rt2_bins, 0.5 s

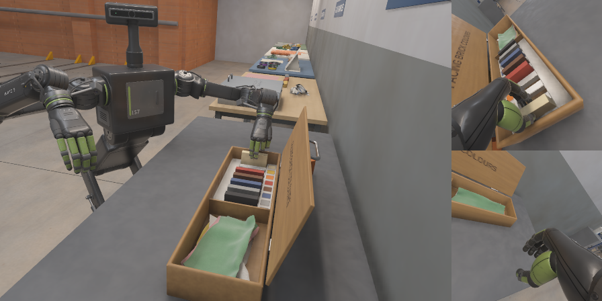R 484 -385 1010, 16 0 -99, 99 0 16, 37, tips 15 21 124, 21 73 126, 4 73 125, -13 73 122, -28 75 110. L 488 241 881, -5 7 -100, -57 82 9, 15, tips 15 -32 124, 24 -61 126, 6 -61 125, -10 -42 56, -22 -42 51. Base. Camera 1188 -615 1357, -65 65 -39, 68 73 7

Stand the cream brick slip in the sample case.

0 128 128 128 128 128 128 157 128 128 128 128 128 128 128 128 128 128 128 128 128 128 128 129 128 127 128 128 128 195 125 151 136 130 113 132 128 116 132 128 128 128 128 128 128 128 128 128
